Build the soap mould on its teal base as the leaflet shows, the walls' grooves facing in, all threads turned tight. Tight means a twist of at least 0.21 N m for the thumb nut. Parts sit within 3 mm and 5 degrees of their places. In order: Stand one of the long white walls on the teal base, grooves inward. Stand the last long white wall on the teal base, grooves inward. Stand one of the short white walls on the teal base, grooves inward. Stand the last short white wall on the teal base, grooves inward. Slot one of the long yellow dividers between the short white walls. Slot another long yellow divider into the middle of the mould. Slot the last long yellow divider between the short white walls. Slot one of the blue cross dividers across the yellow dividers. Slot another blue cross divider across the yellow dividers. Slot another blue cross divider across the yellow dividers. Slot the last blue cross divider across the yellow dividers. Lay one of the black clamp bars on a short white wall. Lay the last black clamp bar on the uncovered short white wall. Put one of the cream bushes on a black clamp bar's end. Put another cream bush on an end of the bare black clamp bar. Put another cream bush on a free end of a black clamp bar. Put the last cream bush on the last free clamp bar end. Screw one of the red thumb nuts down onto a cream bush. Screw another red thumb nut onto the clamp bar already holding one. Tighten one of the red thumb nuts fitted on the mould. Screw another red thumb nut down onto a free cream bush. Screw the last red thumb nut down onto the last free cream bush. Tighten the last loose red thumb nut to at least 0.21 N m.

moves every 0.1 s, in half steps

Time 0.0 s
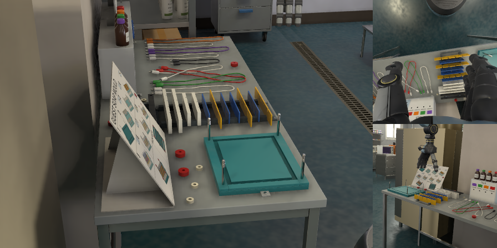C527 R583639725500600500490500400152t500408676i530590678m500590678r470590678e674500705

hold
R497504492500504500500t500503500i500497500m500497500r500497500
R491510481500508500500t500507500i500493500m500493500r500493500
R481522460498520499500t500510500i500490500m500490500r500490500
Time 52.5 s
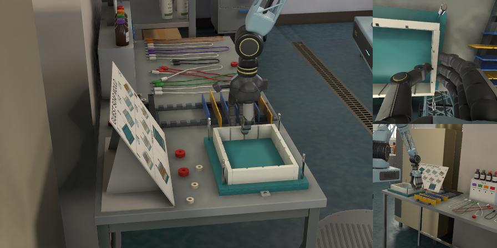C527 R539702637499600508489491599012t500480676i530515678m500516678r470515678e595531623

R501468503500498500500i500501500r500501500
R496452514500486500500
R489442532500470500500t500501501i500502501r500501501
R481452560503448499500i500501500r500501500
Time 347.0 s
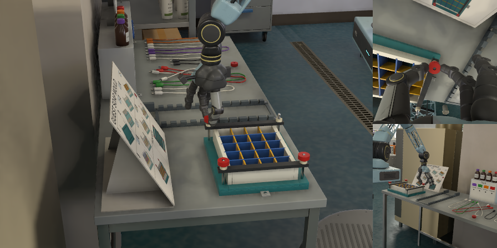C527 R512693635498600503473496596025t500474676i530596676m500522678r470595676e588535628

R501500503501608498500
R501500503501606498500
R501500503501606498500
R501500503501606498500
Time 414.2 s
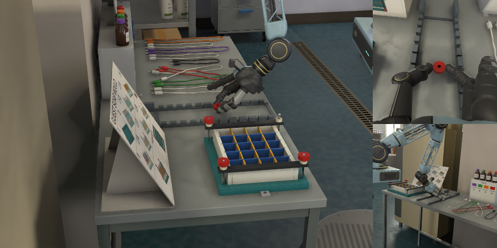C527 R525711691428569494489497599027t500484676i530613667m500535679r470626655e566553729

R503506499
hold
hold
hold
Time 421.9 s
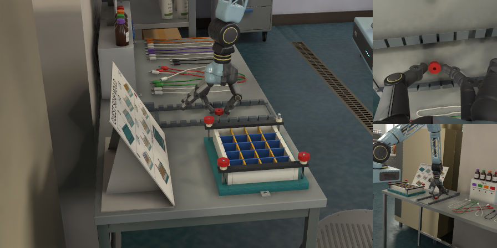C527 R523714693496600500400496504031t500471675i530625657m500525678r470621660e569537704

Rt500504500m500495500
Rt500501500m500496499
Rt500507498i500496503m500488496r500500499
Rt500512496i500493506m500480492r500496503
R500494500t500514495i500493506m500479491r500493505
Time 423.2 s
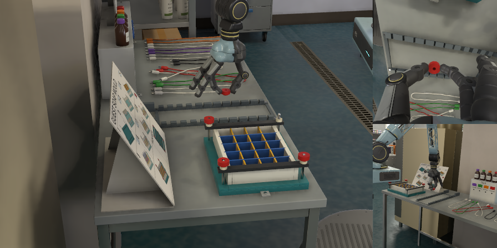C527 R529691686495600499405495469025t500473675i530603673m500522678r470607670e586521710

R540464452499408497500i500495502r500495503e530486540
R543474450501406498500i500496502r500495503e522494537
R545480446500406500500i500496502
R549488443498408499500
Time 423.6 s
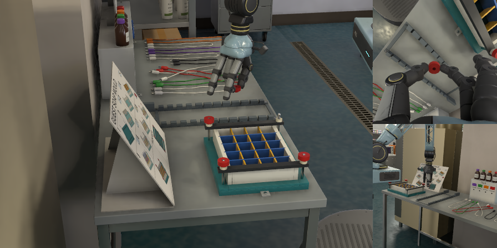C527 R537685677497600497436496423025t500473675i530598675m500522678r470602674e591519716

R549492441498410499500
R557498434499414497500
R565500422501420498500
R573502415500422500500e483508485
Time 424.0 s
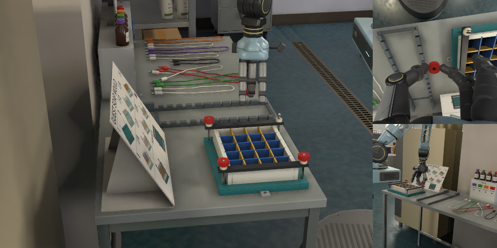C527 R549684662500600496499496400025t500473675i530596676m500522678r470601674e590520717

R571502414498422499500e479510484
R564504424498422499500e475516488
R557506434498422499500
R545508446498430499500
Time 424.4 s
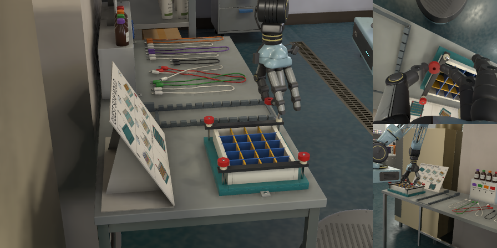C527 R562684647502600496552495415025t500473675i530596676m500522678r470601674e586522713

R533510462501440498500
R519508478500456500500
R511508485498472499500
R505506494498486499500
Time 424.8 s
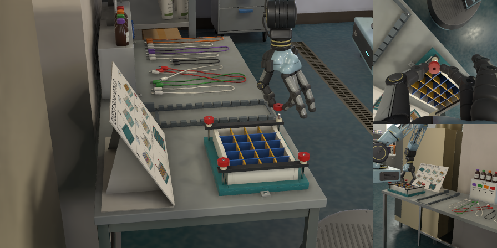C527 R567686641504600497577495436025t500473675i530596676m500522678r470601674e582526712

hold
hold
hold
R502498501500500500500
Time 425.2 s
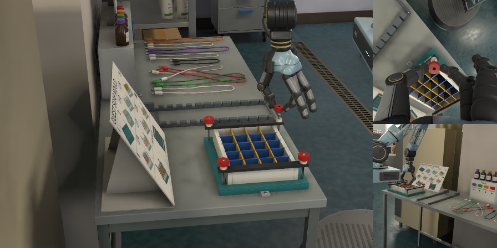C527 R567687641504600496578494438025t500473675i530596676m500522678r470601674e581526712

hold
R500500500
hold
hold
hold
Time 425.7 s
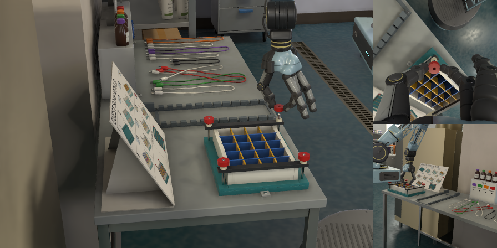C527 R567687641504600497578494438025t500473675i530596676m500522678r470601674e581526712

hold
R502502501
R501506503502500501500
R502508501
R502510501
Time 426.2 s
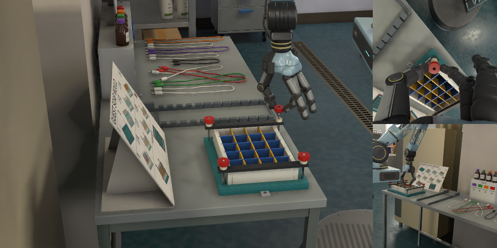C527 R567688641504600497578495438025t500473675i530596676m500522678r470601674e580527711

R502508501
R500506500
R500506500
R500506500
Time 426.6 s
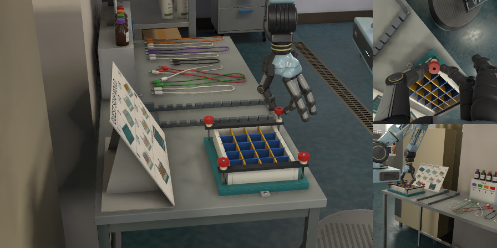C527 R567689641504600497579495438025t500473675i530596676m500522678r470601674e579527710

R500508500
R500508500
R500510500
R500508500
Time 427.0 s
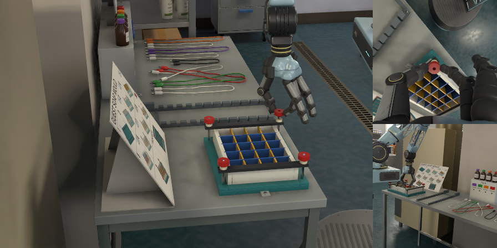C527 R567691641504600497579495438025t500473675i530596676m500522678r470601674e578528709

R500508500
R500506500
hold
hold
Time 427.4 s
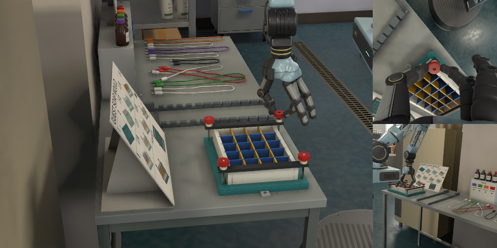C527 R567692641504600497578495438025t500474675i530596676m500522678r470601674e577529709

R499502502500526500500e503496495
R497502501498556499500
R500502500498580499500
R500502500500590500500
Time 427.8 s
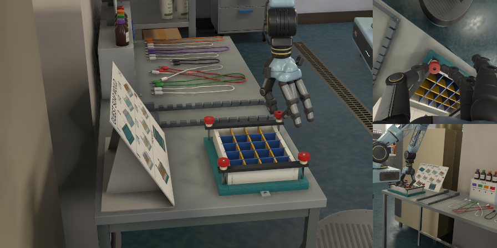C527 R567692641503600495555495417025t500474675i530595676m500522678r470601674e579526705

R500502500500594500500
R499502502500596500500
R499502502500596500500e523474440
R497502501500596500500
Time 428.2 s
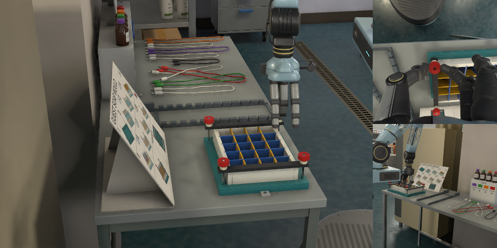C527 R567692641500600495502495400025t500475675i530595676m500523678r470601674e585519693

R499502502500598500500
R499502502500602500500
R499502502501604498500
R498502504501608498500
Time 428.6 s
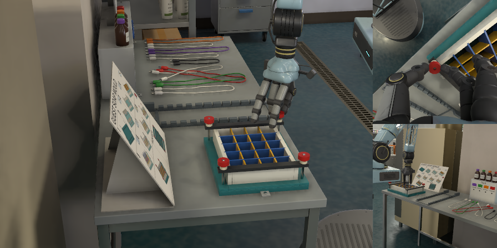C527 R567692640497600496431495427025t500475675i530595676m500523678r470601674e590515679

R498502504500614500500
R498502504500618500500
R500502504500620500500
R500502504501620498500
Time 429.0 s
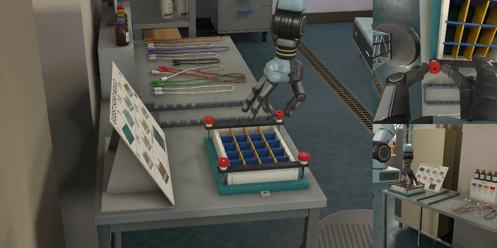C527 R567692640495600499400495498025t500474675i530595676m500523678r470601674e596513666

R500502504503620499500
R500502504503618499500
R502502505502618501500e514502456
R502502505500620500500
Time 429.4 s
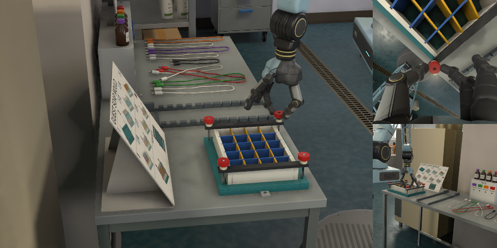C527 R567692641497600503430495572025t500474675i530595676m500522678r470601674e599513656

R502504505500620500500
R505504504501620498500
R505502504501618498500
R503502504501618498500
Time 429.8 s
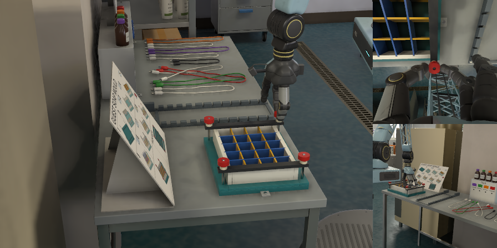C527 R567692641500600504505496600025t500474675i530595676m500522678r470601674e601513650

R505504504500618500500
R504504502500618500500
R504504502501618498500
R504504502501596498500
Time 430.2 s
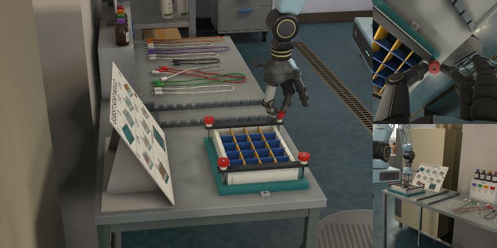C527 R567692641504600503576495565025t500473675i530595676m500522678r470601674e604514643

R504502500501554498500
hold
hold
R500500500500500500500
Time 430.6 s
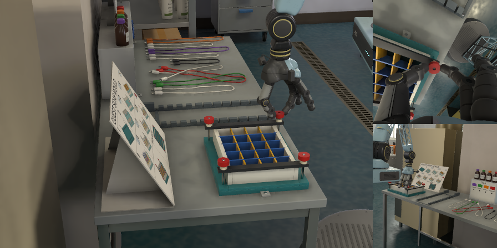C527 R567692641505600502589495545025t500473675i530595676m500522678r470601674e605515641

hold
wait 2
R502502501500498500500t500513496i500499500m500481494
R502504501500496500500t500506498m500491497
R504504500500496500500t500499500i500501500m500499500
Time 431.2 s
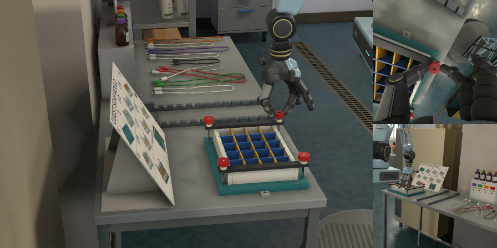C527 R567692641505600502589495545025t500473675i530595676m500522678r470601674e604515641

R504502500500492500500i500501500m500501500
R502502501500470500500
R502502501500442500500t500499500m500501500
R502502501500412500500t500499500m500502500
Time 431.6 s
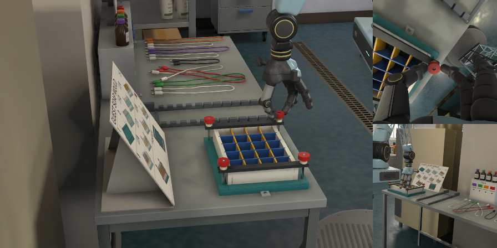C527 R567693641504600503578495563029t500471676i530596676m500524678r470601674e604515643

R502500501500394500500t500498500m500503500
R500500500500384500500t500498500
R500500500500382500500
R500500500500382500500
